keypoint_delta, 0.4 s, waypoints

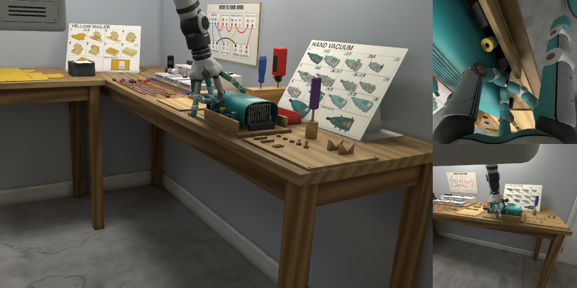R 0 264 1421, 26 96 9, -62 9 78, 6, tips 0 -11 132, 104 -34 137, 6 9 133, -7 9 132, -105 -34 135. Base. Camera 1179, 1 27 96, 100 -4 0

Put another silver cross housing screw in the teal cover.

R500500500502501496497501503t500499500i500500500m501501500r500501500l501500500 B500500500
